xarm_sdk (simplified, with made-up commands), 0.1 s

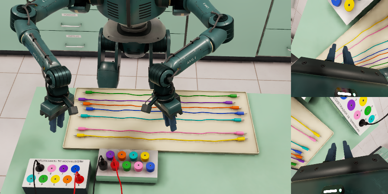R 611 -216 133, 17 -18 -97, 84 -49 24, 23. L 595 175 142, 16 19 -97, -81 -53 -24, 23. Base. Camera 1361 128 1114, -68 -3 -74, -5 100 0
right.set_servo_cartesian([611.1, -216.2, 132.8, 166.3, 3.6, 58.6])
right.set_gripper_position(174)
left.set_servo_cartesian([595.0, 175.1, 142.2, -166.3, 4.0, -55.8])
left.set_gripper_position(174)
base.move(0.0, 0.0, 0.0)

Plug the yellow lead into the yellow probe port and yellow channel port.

right.set_servo_cartesian([600.9, -199.4, 122.9, 166.9, 11.7, 62.6])
left.set_servo_cartesian([586.4, 215.2, 131.4, -166.8, 12.4, -59.8])
base.move(0.0, 0.1, 0.0)
